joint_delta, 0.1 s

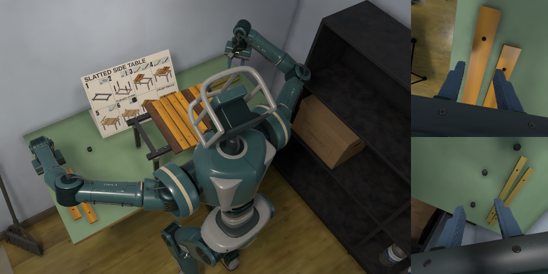R joints 83 71 -59 99 -89 114 -98, 422 -407 273, 1 0 -100, 82 58 0, 42. L joints 95 54 -118 62 -76 71 0, 532 461 65, 0 0 -100, -10 -100 0, 42. Torso joints 368. Base. Camera -384 540 1416, 41 -42 -81, -64 -77 7

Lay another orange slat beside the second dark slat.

L482506498509496479508500 B500500500
